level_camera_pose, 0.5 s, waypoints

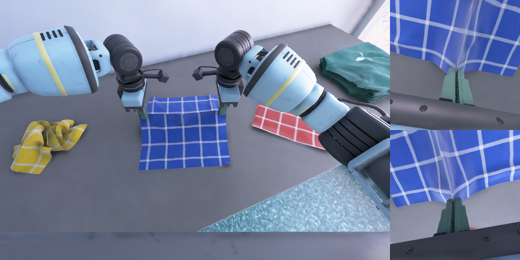R 91 430 387, 0 100 0, -6 0 100, 2. L -169 432 372, -1 100 0, 5 0 -100, 2. Base. Head 0 54. Camera 1266, 0 81 58, 100 0 0
R523607347500600500494500600002 L458608343499600500505500400002 B500500500 E500500

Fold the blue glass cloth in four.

R525594346500600500498500600000 L460595345499600500501500400000
